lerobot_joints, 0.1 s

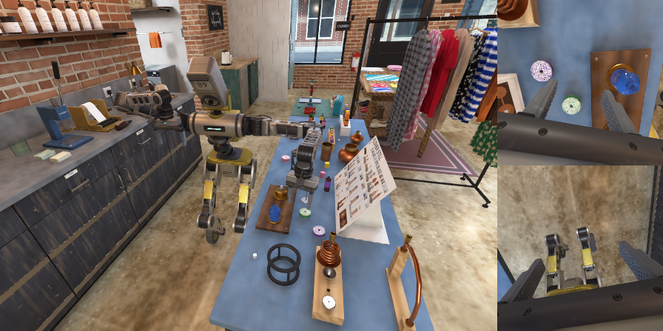R joints 133 41 -95 114 -50 98 -106, 314 -134 282, 0 0 -100, 0 -100 0, 110. L joints 106 71 -98 81 -85 91 -10, 468 461 133, 11 -3 -99, -33 -94 -1, 66. Torso joints 301. Base. Camera 1220 452 751, -83 -21 -51, -22 98 -4
{"right_j1.pos": 133.5, "right_j2.pos": 41.2, "right_j3.pos": -95.0, "right_j4.pos": 114.2, "right_j5.pos": -50.5, "right_j6.pos": 98.1, "right_j7.pos": -105.6, "right_grip.pos": 100, "left_j1.pos": 105.7, "left_j2.pos": 71.4, "left_j3.pos": -98.3, "left_j4.pos": 81.3, "left_j5.pos": -85.2, "left_j6.pos": 90.5, "left_j7.pos": -9.6, "left_grip.pos": 60, "t1.pos": 300.9, "forward.pos": 0.0, "left.pos": 0.0, "turn_left.pos": 0.0}

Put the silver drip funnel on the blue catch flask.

{"right_j1.pos": 133.5, "right_j2.pos": 41.2, "right_j3.pos": -95.0, "right_j4.pos": 114.1, "right_j5.pos": -50.4, "right_j6.pos": 98.1, "right_j7.pos": -105.6, "right_grip.pos": 100, "left_j1.pos": 105.6, "left_j2.pos": 71.3, "left_j3.pos": -98.3, "left_j4.pos": 81.3, "left_j5.pos": -85.2, "left_j6.pos": 90.5, "left_j7.pos": -9.6, "left_grip.pos": 60, "t1.pos": 300.9, "forward.pos": 57.3, "left.pos": 0.0, "turn_left.pos": -0.1}
